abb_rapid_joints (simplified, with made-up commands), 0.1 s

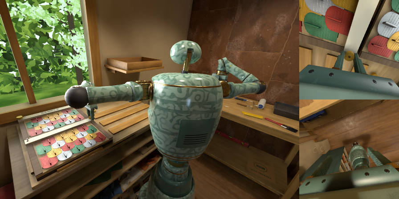R joints 154 91 -118 121 -136 148 -147, 336 -431 241, 0 1 -100, -86 -50 -1, 110. L joints 90 122 -92 121 -119 95 102, 222 556 77, 0 0 -100, 75 66 0, 27. Torso joints 289. Base. Camera -611 336 567, 90 -19 -40, -18 -98 6
T_ROB_R: MoveAbsJ [153.9,90.6,-117.5,121.1,-135.9,148.3,-146.9], v10, fine, tool0;
T_ROB_R: g_MoveTo 110.0;
T_ROB_L: MoveAbsJ [89.8,121.6,-91.7,120.8,-119.2,94.9,101.7], v10, fine, tool0;
T_ROB_L: g_MoveTo 27.5;
Set_torso [289.3];
Set_base [0.0,0.0,0.0];

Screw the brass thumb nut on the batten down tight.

T_ROB_R: MoveAbsJ [154.1,90.4,-117.4,121.1,-135.9,148.6,-146.9], v20, fine, tool0;
T_ROB_L: MoveAbsJ [85.7,121.6,-89.3,120.1,-116.3,92.2,73.4], v200, fine, tool0;
T_ROB_L: g_MoveTo 17.6;
Set_torso [287.8];
Set_base [0.0,0.1,0.0];
